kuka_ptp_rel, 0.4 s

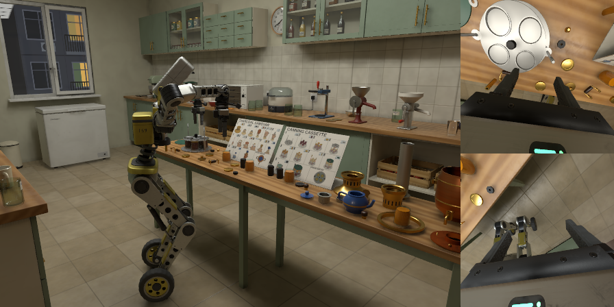R joints -6 123 24 115 126 -89 34, 335 -322 300, 0 0 -100, 0 -100 0, 110. L joints 84 98 -67 105 -85 106 38, 306 498 222, 0 0 -100, 49 -87 0, 71. Torso joints 325. Base. Camera 35 -1954 616, 20 95 -25, 98 -21 -1

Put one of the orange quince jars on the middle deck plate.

L: PTP_REL {A1 -2.16, A2 -8.53, A3 1.21, A4 10.31, A5 1.49, A6 -1.78, A7 18.75}
